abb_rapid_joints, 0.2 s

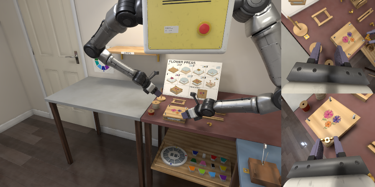R joints -20 31 -56 105 -29 -19 -141, 167 -48 62, 50 60 -62, 72 -69 -8, 33. L joints 47 52 -115 116 -21 -28 -108, 295 144 140, 36 -60 -71, -85 -52 0, 42. Torso joints 663. Base. Camera -744 14 633, 88 21 -43, 21 -98 -5
T_ROB_R: MoveAbsJ [-20.1,31.2,-55.7,104.6,-28.7,-19.4,-140.6], vmax, fine, tool0;
T_ROB_R: g_MoveTo 32.8;
T_ROB_L: MoveAbsJ [46.8,51.8,-115.3,116.5,-21.5,-27.7,-108.4], vmax, fine, tool0;
T_ROB_L: g_MoveTo 42.4;
Set_torso [662.7];
Set_base [0.0,0.0,0.0];

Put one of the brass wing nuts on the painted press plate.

T_ROB_R: MoveAbsJ [-17.6,32.2,-58.4,102.5,-31.3,-14.2,-143.2], vmax, fine, tool0;
T_ROB_R: g_MoveTo 24.5;
T_ROB_L: MoveAbsJ [46.7,51.8,-115.3,116.5,-21.5,-27.6,-108.3], vmax, fine, tool0;
Set_base [0.0,0.1,0.0];
